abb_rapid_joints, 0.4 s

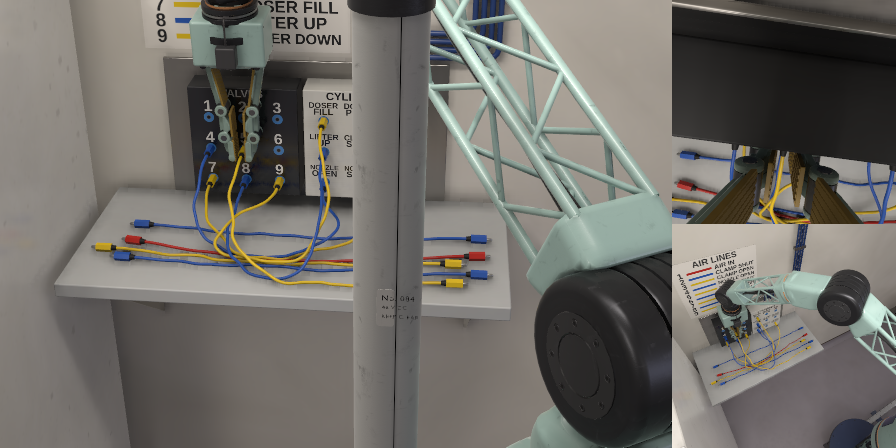R joints -31 58 63 -3 55 34, 915 516 135, 8 0 -100, -1 -100 0, 15. Torso joints 244. Camera -681 174 856, 87 10 -48, 11 -99 -1
MoveAbsJ [-31.1,58.1,63.1,-3.2,54.9,33.6], vmax, fine, tool0;
g_MoveTo 14.7;
Set_torso [244.0];

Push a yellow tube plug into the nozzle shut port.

MoveAbsJ [-31.1,58.0,63.3,-3.3,54.6,33.6], vmax, fine, tool0;
g_MoveTo 28.2;
